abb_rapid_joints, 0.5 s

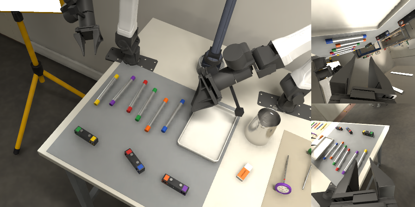R joints -90 -4 137 87 44 49, 206 -393 936, 72 44 -53, 46 -88 -11, 35. L joints 62 -16 144 -6 92 -35, 261 -7 898, 43 -73 -52, 85 14 50, 39. Camera 820 3 1640, -57 -14 -81, -33 94 7
T_ROB_R: MoveAbsJ [-90.1,-4.1,136.7,87.0,43.8,48.5], vmax, fine, tool0;
T_ROB_R: g_MoveTo 35.0;
T_ROB_L: MoveAbsJ [61.6,-16.1,144.0,-6.4,91.8,-35.0], vmax, fine, tool0;
T_ROB_L: g_MoveTo 39.0;

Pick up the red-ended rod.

T_ROB_R: MoveAbsJ [-64.7,-9.5,130.8,83.3,56.6,45.3], vmax, fine, tool0;
T_ROB_L: MoveAbsJ [49.9,-11.8,130.9,7.8,73.9,-6.2], vmax, fine, tool0;
